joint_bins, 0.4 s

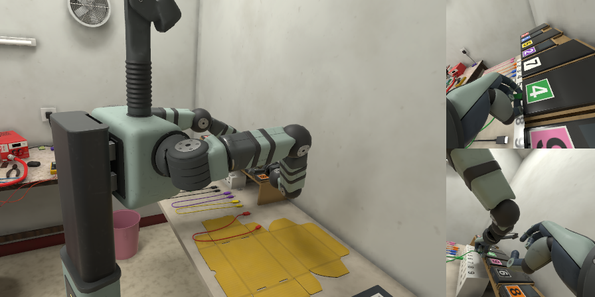R joints 103 18 16 88 -71 12 -54, 562 -3 216, 24 83 -50, 54 31 78, 13, tips 14 21 91, 14 58 91, 5 36 62, -8 34 56. L joints 95 -19 2 39 61 -36 75, 653 217 103, 36 10 -93, 11 -99 -6, 0, tips 4 -37 86, 16 -49 91, 5 -38 53, -8 -36 47. Torso joints 747. Base. Camera -311 -718 647, 65 68 -33, 74 -67 8

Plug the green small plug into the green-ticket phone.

130 129 127 132 127 129 125 42 128 128 128 128 128 128 128 128 128 128 128 128 168 151 171 209 113 193 132 0 128 128 128 128 128 128 128 128 128 128 128 128 128 128 128 128
